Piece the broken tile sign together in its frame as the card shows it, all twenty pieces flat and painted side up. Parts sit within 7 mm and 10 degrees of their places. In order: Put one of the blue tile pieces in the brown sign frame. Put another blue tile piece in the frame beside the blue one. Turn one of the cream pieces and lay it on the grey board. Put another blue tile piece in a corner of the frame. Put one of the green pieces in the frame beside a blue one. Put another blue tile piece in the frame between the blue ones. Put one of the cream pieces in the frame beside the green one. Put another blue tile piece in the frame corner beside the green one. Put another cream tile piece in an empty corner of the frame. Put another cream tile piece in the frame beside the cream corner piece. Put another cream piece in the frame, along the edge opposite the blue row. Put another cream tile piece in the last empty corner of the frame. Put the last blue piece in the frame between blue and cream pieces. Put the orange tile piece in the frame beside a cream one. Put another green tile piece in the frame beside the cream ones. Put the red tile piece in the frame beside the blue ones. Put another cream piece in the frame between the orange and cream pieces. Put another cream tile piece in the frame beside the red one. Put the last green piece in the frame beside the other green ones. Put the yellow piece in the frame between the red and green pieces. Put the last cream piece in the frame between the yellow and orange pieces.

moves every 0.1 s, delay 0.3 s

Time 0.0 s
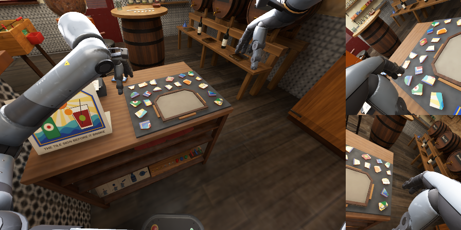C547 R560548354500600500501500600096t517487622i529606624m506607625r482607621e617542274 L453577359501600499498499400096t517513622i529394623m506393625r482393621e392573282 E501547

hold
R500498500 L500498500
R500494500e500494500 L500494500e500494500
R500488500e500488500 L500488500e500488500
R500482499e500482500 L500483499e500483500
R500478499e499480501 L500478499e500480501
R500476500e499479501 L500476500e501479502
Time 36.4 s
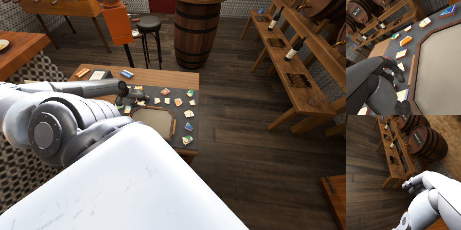C557 R633544274500600500573500569096t517487622i529606623m506607625r482607621e615538178 L450664368501600501411501454024t517482608i526426609m506456575r487460567e396563294 E547557

L505499518500529501500e520514532
L505499517500529501500e523513533
L504499517500529501500e526512533
L504502517500529501500e530513533
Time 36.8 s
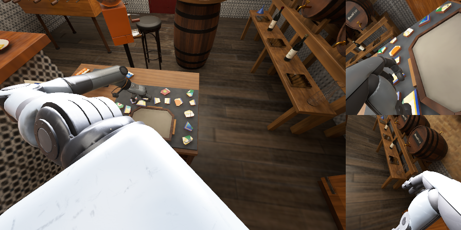C557 R633544274500600500573500569096t517487622i529606623m506607625r482607621e615538178 L452663374502600500400502493029t517485608i527423609m506456575r487460567e402572301 E547557

L504506517501529501500e533514531
L503508516500526500500e535513529
L503507513500522501500
L503505509500516501500
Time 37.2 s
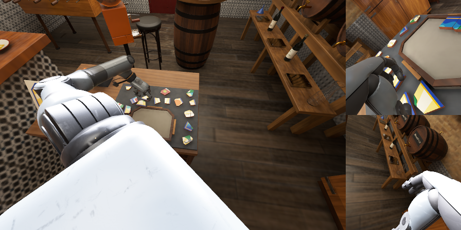C557 R633544274500600500573500569096t517487622i529606623m506607625r482607621e615538178 L454664381502600499407502536029t517485608i527422609m506456575r487460567e413578315 E547557

L502503505500510501500
hold
hold
L499500500501500500500
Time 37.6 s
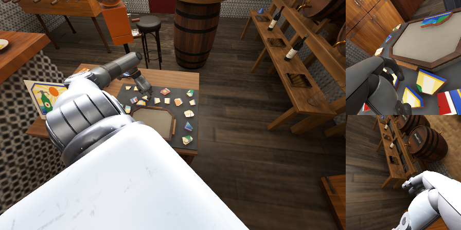C557 R633544274500600500573500569096t517487622i529606623m506607625r482607621e615538178 L456667386502600499421502562029t517485608i527422609m506456575r487460567e426583325 E547557

hold
L500500500500500500500
L501501500500501500500
L503503499500504500500
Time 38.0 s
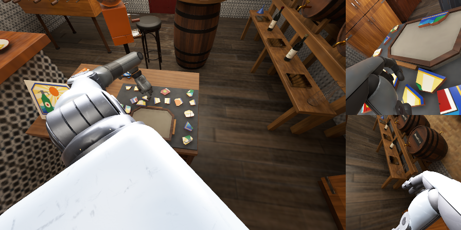C557 R633544274500600500573500569096t517487622i529606623m506607625r482607621e615538178 L456667386501600499423502564029t517485608i527422609m506456575r487460567e428583327 E547557

L504505499500506500500
L504505499500506500500
L503505499500505500500
L502506500
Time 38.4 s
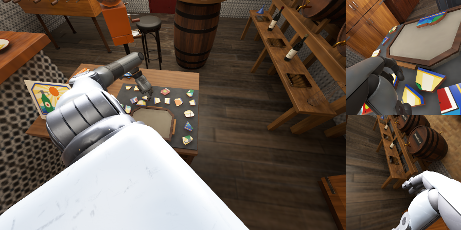C557 R633544274500600500573500569096t517487622i529606623m506607625r482607621e615538178 L457668386501600499425502567029t517485608i527422609m506456575r487460567e429584327 E547557

L500508500
L499509500
L500507500t500496500i500504500
L500504500t500495500i499505500
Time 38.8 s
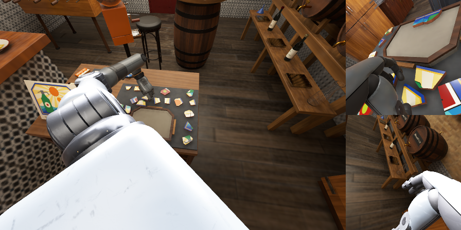C557 R633544274500600500573500569096t517487622i529606623m506607625r482607621e615538178 L458671386502600499429502571029t517485608i527422609m506456575r487460567e432585328 E547557

hold
L500500500t500499500i500501500
Lt501497499i500503498m500500499r500500499
Li500504498m500500497r500500497
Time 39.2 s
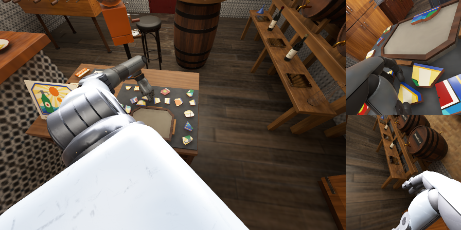C557 R633544274500600500573500569096t517487622i529606623m506607625r482607621e615538178 L458673386501600499429502571026t517483608i527425609m506456575r487460567e434587329 E547557

Lt501496499i500505498
Lt500495499m500500497r500500497
L500498500i499506499m500500497r500500497
L500492500t500494499i499507499m500500497r500500497
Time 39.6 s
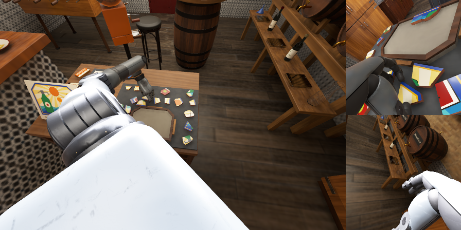C557 R633544274500600500573500569096t517487622i529606623m506607625r482607621e615538178 L458673386501600499429502571026t517483608i527425609m506456573r487460565e434587329 E547557

L500486499500498500500t501494499i500506499m500500497r500500497
L499481497500492500500t501495499i500504499m500500497r500500497
L499481495500485500500t500501501i500498501m500500506r500500506
L499487495500486500500m500500506r500500506
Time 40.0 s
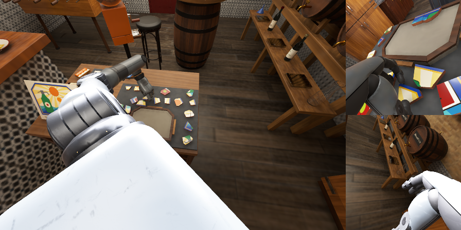C557 R633544274500600500573500569096t517487622i529606623m506607625r482607621e615538178 L458671386501600499429502570019t517478607i526430608m506456570r487460561e433586329 E547557

L499495497499493499500
L500499500499498499500m500500502r500500502
L501501501r500500501
hold
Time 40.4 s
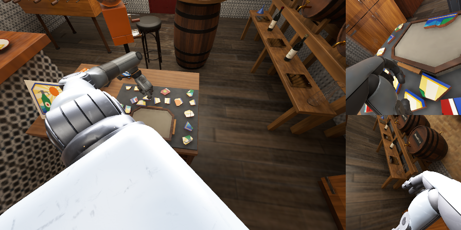C557 R633544274500600500573500569096t517487622i529606623m506607625r482607621e615538179 L457665385501600499418501557018t518478608i526430609m506456574r487460565e423582324 E547557

hold
hold
L499496500500506500500t500503500i500497500
L499495502500514500500
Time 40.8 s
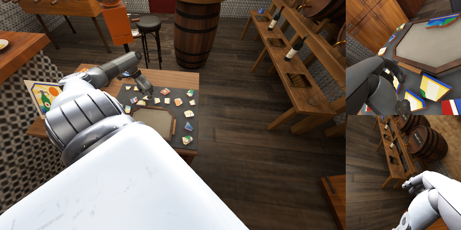C557 R633544274500600500573500569096t517487622i529606623m506607625r482607621e615538178 L457665385502600499417502556019t517478608i526429609m506456575r487460567e423582323 E547557

L499500503501522500500
L499508503500527501500
L498510504500527501500
L498508504500525501500
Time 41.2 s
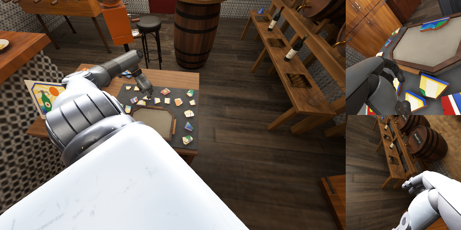C557 R633544274500600500573500569096t517487622i529606623m506607625r482607621e615538179 L457663385502600499426502567023t517481608i526427609m506456575r487460567e425582326 E547557

L498506502500519501500
L499504501500512501500
hold
hold
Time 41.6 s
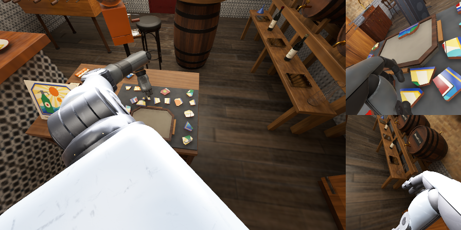C557 R633544274500600500573500569096t517487622i529606623m506607625r482607621e615538178 L456667386501600498457502590023t517481608i526426609m506456575r487460567e436584332 E547557

L500500500500500500500
hold
hold
L501506499
L502512499
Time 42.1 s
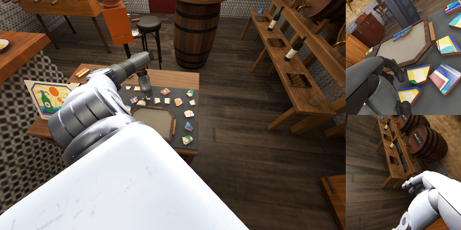C557 R633544274500600500573500569096t517487622i529606623m506607625r482607621e615538178 L456668387501600498464502593023t517481608i526426609m506456575r487460567e440585333 E547557

L502512499
L500509500t500497500i500503500
Lt500495500i500505500
L500502500
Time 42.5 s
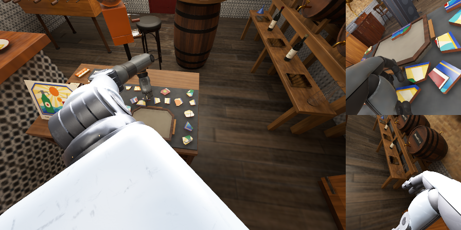C557 R633544274500600500573500569096t517487622i529606623m506607625r482607621e615538178 L457671386501600498464502593023t517481608i526426609m506456575r487460567e442586333 E547557

Li500505500
L500500499500501500500t500499500i500500501
Lt500501499i500501499
Lt500499499i500503499m500500497r500500497
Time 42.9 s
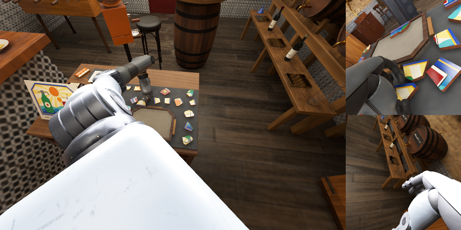C557 R633544274500600500573500569096t517487622i529606623m506607625r482607621e615538178 L457673386501600498464502593017t517477608i526431609m506456575r487460567e444587334 E547557

Lt500498499i500504498
L500499500t500499500i500501500m500500501r500500501
L500493500r500500502
L500486500500499500500t500497500i500502500m500500501r500499500
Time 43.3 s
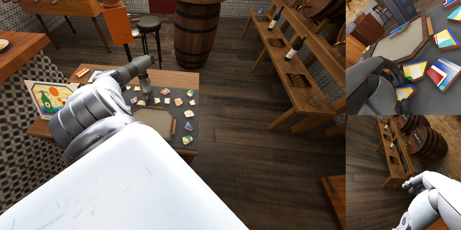C557 R633544274500600500573500569096t517487622i529606623m506607625r482607621e615538178 L457673386501600498465502594016t517477607i526433608m506456573r487460565e444587334 E547557

L500482498500493500500m500500497r500500497
L499480496500486500500t500499501i500500501m500500501r500500501
L498484493500479499500t500499500i500500501m500500501r500500502
L498489492500473499500i500499501m500500502e466490483
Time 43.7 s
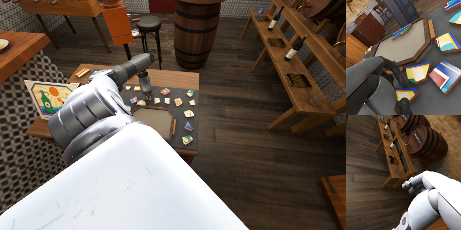C557 R633544274500600500573500569096t517487622i529606623m506607625r482607621e615538178 L457669386501600498463502593013t517475607i526435608m506456574r487459565e441586333 E547557

L498495491500469499500r500500501e466490480
L499498491500468499500
L499500491500469499500
L498500492500469499500
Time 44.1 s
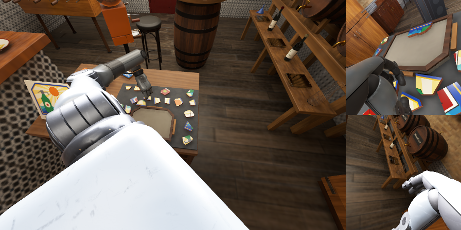C557 R633544274500600500573500569096t517487622i529606623m506607625r482607621e615538178 L456663384501600499434501575011t518473607i526435609m506456575r487460567e428582327 E547557

L498501491500468499500
L498501491500469498500
L498501491500469499500e477490473
L498501491500469499500e478487473
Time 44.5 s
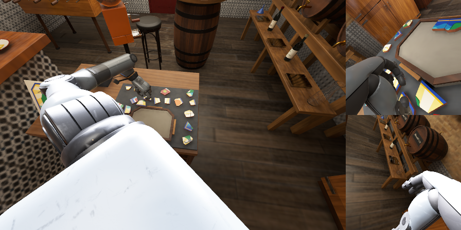C557 R633544274500600500573500569096t517487622i529606623m506607625r482607621e615538178 L455663380501600500407501537011t518473607i526435609m506456575r487460567e415579317 E547557

L499501490500469499500e480486474
L499501490500469499500e483484477
L498501491500469500500e485477481
L497502491500469500500e488473488
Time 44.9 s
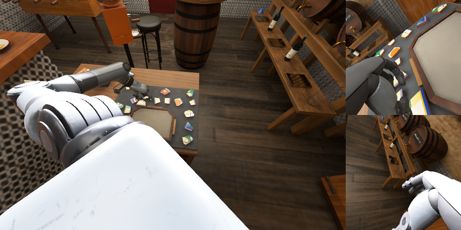C557 R633544274500600500573500569096t517487622i529606623m506607625r482607621e615538178 L454663377501600500400501490011t518473607i526435609m506456575r487460567e405574306 E547557

L498502491500472499500e491483487
L500501492500475499500e492505475
L499499493501475499500e496535457
L498499493501472499500e504556442
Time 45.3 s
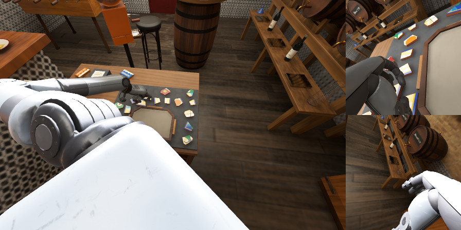C557 R633544274500600500573500569096t517487622i529606623m506607625r482607621e615538179 L452663373501600500415501447011t518473607i526435609m506456575r487460567e398565298 E547557

L496499493501469500500
L496500493501468501500
L497501493500468501500
L497501492500468500500
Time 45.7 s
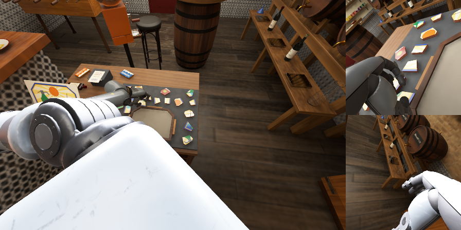C557 R633544274500600500573500569096t517487622i529606623m506607625r482607621e615538178 L452663370502600501442502418011t518473607i526435609m506456575r487460567e397576282 E547557

L496502492500468500500
L496502492500468500500
L497502492499468500500e539528484
L498502491499469500500e525517494
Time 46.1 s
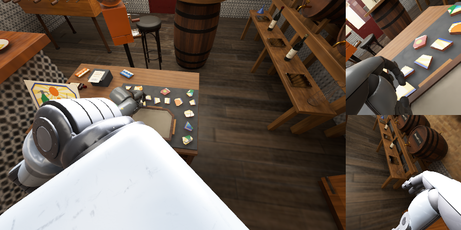C557 R633544274500600500573500569096t517487622i529606623m506607625r482607621e615538178 L451662366501600502486502401011t518473607i526435609m506456575r487460567e410598262 E547557

L498502491499469501500e515511502
L498502492499468501500e510509508
L498502492499468500500e509508511
L498502492499469500500e510509513
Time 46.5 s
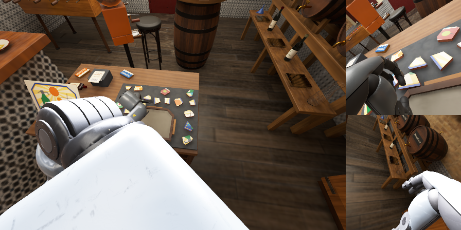C557 R633544274500600500573500569096t517487622i529606623m506607625r482607621e615538179 L450663363500600502532502405011t518473607i526435609m506456575r487460567e424610255 E547557

L498503492499470500500e513510514
L498505493499472500500e511509515
L499506494499477500500e512509513
L499506496499484500500e509506510
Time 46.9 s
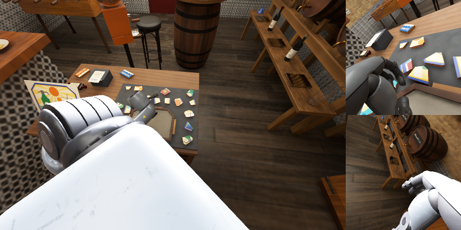C557 R633544274500600500573500569096t517487622i529606623m506607625r482607621e615538178 L449663359499600502571502430011t518473607i526435609m506456575r487460567e429613258 E547557

L499504497499490500500e503502507
Le499500505
hold
hold
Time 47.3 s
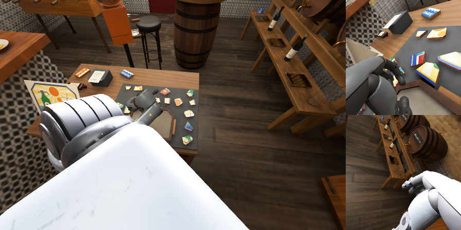C557 R633544274500600500573500569096t517487622i529606623m506607625r482607621e615538178 L448665357498600501589502454011t518473607i526435609m506456575r487460567e433617262 E547557

hold
L501496504500506500500t500505501i501495500
L500493508500513500500t500510501i501489500
L500494513500520500500t500510501
L500497517500525500500t500507500
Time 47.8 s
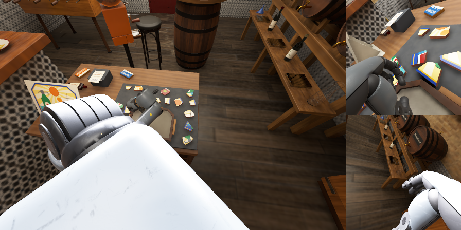C557 R633544274500600500573500569096t517487622i529606623m506607625r482607621e615538178 L448665357498600501590502456011t518473607i526435609m506456575r487460567e433617264 E547557

L500500518500527500500e474484506
L500501519500527500500e473482507
L500504519500528500500e476481508
L500507518500528500500e478481509
